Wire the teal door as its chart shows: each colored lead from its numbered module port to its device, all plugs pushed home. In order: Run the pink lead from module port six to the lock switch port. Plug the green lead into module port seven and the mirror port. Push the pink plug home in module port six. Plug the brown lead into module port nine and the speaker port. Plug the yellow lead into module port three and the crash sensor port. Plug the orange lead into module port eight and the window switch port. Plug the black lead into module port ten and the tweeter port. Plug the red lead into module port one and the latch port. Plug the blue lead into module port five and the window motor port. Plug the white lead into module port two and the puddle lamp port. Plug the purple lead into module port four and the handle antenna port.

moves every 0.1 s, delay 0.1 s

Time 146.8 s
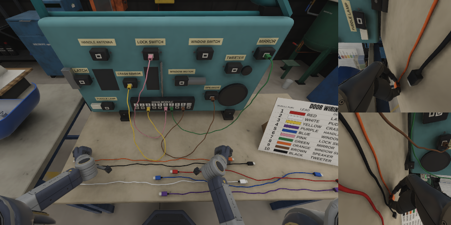C549 R578674320571571499501500600007t515532624i515562626m506544574r490540566l479539559e552632217 L385674317430571493511500401006t515469625i515439626m506456574r490460566l478461559e386601235 E500548

Rt501503499i501495499 Lt501493498i502509497m500500499r500500499l501500499
R501501499t501510497i502490496m500500497r500500498l500501498 Lt502486495i503514494m500500497r500500497l501500497
Rt502516494i503484493r500500497l501500497 Lt502481494i503516494
Rt502517494i503484494m500500497l501501497 Lm500500497r500500497l501500497
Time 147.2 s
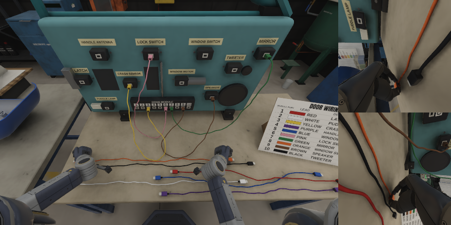C549 R578674320571571499501500600005t515532624i516560626m506544573r490541565l479539558e552632217 L385674317430571493511500401004t515468624i516441625m506456572r490460564l479461557e387601235 E500548

R500500499t502518494i503483494m500500497r500500497l501501497 Li502516494m500500497r500500497
Rm500500497r500500497 Lm500500497l501499498
Rt502517495m500500497l500500498 Lm500500497r500500497l500500498
Rm500500497r500500497l500500498
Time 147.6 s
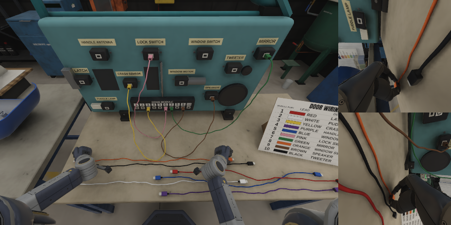C549 R578674320571571499501500600004t515534624i517560626m506544569r490540561l479540555e552632217 L385674317430571493511500401004t515467624i516441625m506456569r490460561l479460555e386601235 E500548

Lm500500497r500499497l500500498
Rm500500497r500501497l500501498
Lm500500497r500499498l500499498
Rm500500497r499501498e494500500
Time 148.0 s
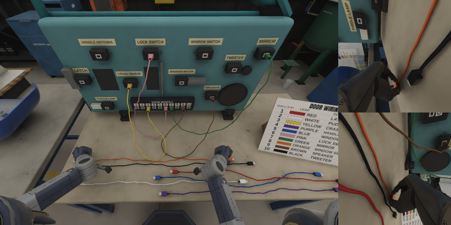C549 R578674320571571499501500600004t515534624i517560626m506544565r491541557l479541552e552632217 L385674317430571493511500401004t515467624i516441625m506456565r490459558l479460552e387601235 E500548

Rm500501498r499501499l500501499e489499500 Lm500499498r500499499l500499499
Re488499500
Re488499500
Rm500500499r500501499e487499500 Lt503483494m500500499r499499499l500499500
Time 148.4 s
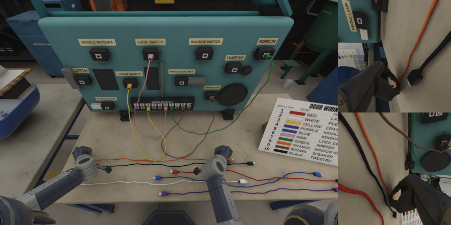C549 R578674320571571499501500600004t515534624i517560626m506545563r490542557l478542551e547631216 L385674317430571493511500401004t515467624i516441625m506455563r490459557l478459551e387601235 E500548

Re486498500
Re486497500
Re485497501
Re485498501 L501499499
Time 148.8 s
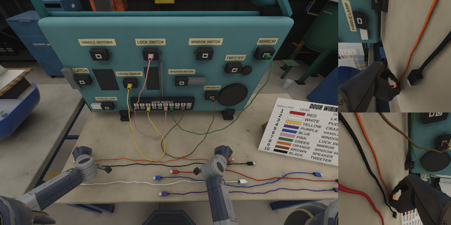C549 R577674320571571499501500600004t515534624i517560626m506545562r490543556l478542551e541631216 L385674317430571493511500401004t515467624i516441626m506455563r489458556l478458551e387601235 E500548

R500496499 L502495499
R499489499 L504488499
R497477499 L509479499
R495466499t504517494 L515471499
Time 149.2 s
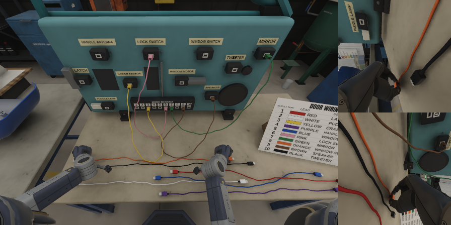C549 R577669319571571499501500600004t515534624i517560626m506545562r490543556l478542551e539630216 L387669317430571493510500401004t515467624i516441626m506455563r489458556l478458551e386600234 E500548

R492457500500499500500 L526467499e497496506
R490452500500498500500 L535468498500502500500e499499511
R488452499500496500500 L542471499500505501500e502503514
R487454499500494500500 L547475499500507501500e505507518
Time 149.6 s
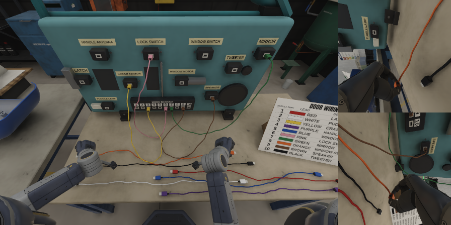C549 R572649320571571502497499600004t517534624i517560626m506545562r490543556l478542551e542631218 L401656317429571496507500400004t516467624i516441626m506455563r489458556l478458551e385599238 E500548

R486456499500491500500 L550479499500510500500
R486458498500489500500 L551482499500512500500
R487459498500488500500 L552484499500513500500
R487460499500487500500 L552485500500513500500
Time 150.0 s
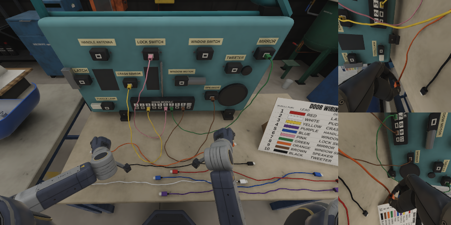C549 R565630320570571514482499598004t517534624i517560626m506545562r490543556l478542551e549634224 L423648317430571508489501401004t516467624i516441626m506455563r489458556l478458551e389603247 E500548

R487462500500487500500 L552486500500513501500
R487463500499487500500 L553488500500514501500
R487463499499486501500 L553489500500514500500
R488464499500486501500t501516494 L552489500500514500500
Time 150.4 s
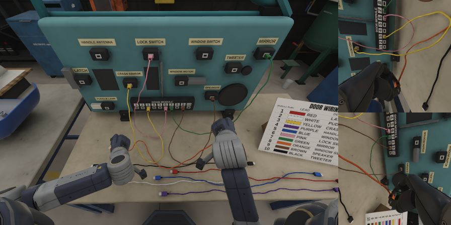C549 R559614320565571527462500592004t517534624i517560626m506545562r490543556l478542551e563634242 L446642318432570522469500405004t516467624i516441626m506455563r489458556l478458551e398610259 E500548

R488464499500486500500 L552490500500515500500e526511527
R487464500500486500500 L552491500500516500500e527509526
R487465500500485500500 L552492501500516500500e528508523
R486466501500485501500e520471552 L550493501500516500500e527507521
